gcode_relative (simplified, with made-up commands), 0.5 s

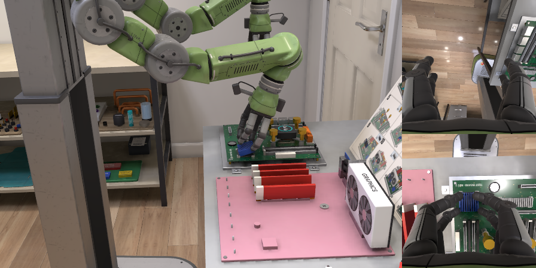R 388 -33 55, -38 -3 -93, -8 100 0, 16, tips 18 -17 143, 18 14 143, -18 26 147, -18 -26 147. L 435 356 168, 0 0 -100, 13 -99 0, 126, tips 18 74 147, 18 -74 147, -18 -74 147, -18 74 147. Base. Camera 368 -1186 588, -8 91 -41, 100 7 -4

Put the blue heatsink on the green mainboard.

T1 G91 G1 X0.0 Y0.0 Z0.0 A0.0 B0.0 C0.0 S19.2
T1 M100 (thumb) 0.0 -14.1 4.6
T1 M100 (index) 0.0 19.0 8.1
T1 M100 (middle) 0.0 17.3 8.3
T1 M100 (ring) 0.0 -17.0 8.1
